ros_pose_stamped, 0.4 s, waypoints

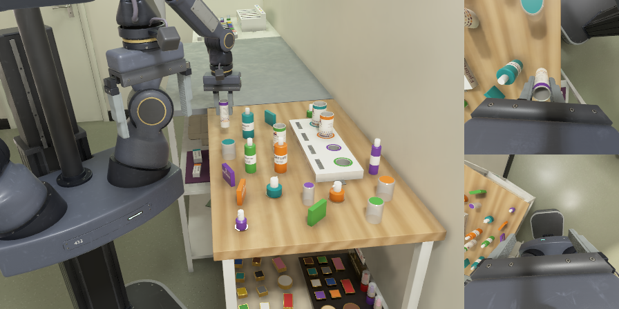R 373 56 310, 0 0 -100, 0 -100 0, 110. L 4 484 90, 0 0 -100, -73 -68 0, 29. Base. Camera 925 -224 564, -69 54 -48, 64 76 -5
right_pose: {position: {x: 0.3729, y: 0.0564, z: 0.3096}, orientation: {x: 1.000, y: 0.000, z: -0.001, w: 0.001}}
right_gripper: {position: 0.1100}
left_pose: {position: {x: 0.0043, y: 0.4836, z: 0.0904}, orientation: {x: 0.917, y: -0.399, z: 0.001, w: 0.001}}
left_gripper: {position: 0.0286}
base: {forward: 0.0000, left: 0.0000, turn_left: 0.000}

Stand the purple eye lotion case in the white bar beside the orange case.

right_pose: {position: {x: 0.3729, y: 0.0555, z: 0.3100}, orientation: {x: 1.000, y: 0.000, z: -0.001, w: 0.000}}
left_pose: {position: {x: 0.0248, y: 0.4925, z: 0.1704}, orientation: {x: 0.946, y: -0.325, z: 0.001, w: 0.001}}
left_gripper: {position: 0.0240}
base: {forward: 0.0000, left: 0.0007, turn_left: -0.001}
